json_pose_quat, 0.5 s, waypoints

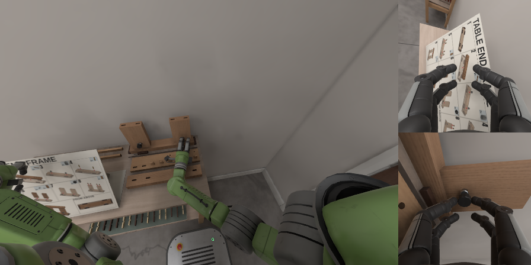R 583 -16 940, 97 -25 -2, 0 -5 100, 24, tips 18 -20 146, 18 20 146, -18 20 146, -18 -19 146. L 376 552 1131, 45 54 -71, 88 -13 46, 29, tips 18 23 147, 18 -23 147, -18 -23 147, -18 22 146. Base. Camera 109 -12 1553, 65 -12 -75, -17 -98 0
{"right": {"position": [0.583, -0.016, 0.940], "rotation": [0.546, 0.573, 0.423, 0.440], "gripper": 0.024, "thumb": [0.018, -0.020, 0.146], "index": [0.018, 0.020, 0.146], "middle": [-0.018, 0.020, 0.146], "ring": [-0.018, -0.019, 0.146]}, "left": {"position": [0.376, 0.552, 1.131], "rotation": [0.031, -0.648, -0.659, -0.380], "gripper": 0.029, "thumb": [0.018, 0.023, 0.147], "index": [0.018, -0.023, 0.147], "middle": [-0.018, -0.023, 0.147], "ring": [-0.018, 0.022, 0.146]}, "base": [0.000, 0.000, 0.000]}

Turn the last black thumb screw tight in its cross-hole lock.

{"right": {"position": [0.582, -0.017, 0.940], "rotation": [0.546, 0.573, 0.423, 0.441], "gripper": 0.004, "thumb": [0.018, 0.005, 0.134], "index": [0.018, -0.016, 0.128], "middle": [-0.018, -0.015, 0.128], "ring": [-0.018, 0.016, 0.128]}, "left": {"position": [0.376, 0.551, 1.131], "rotation": [0.031, -0.648, -0.659, -0.381], "gripper": 0.030, "middle": [-0.018, -0.022, 0.147]}}
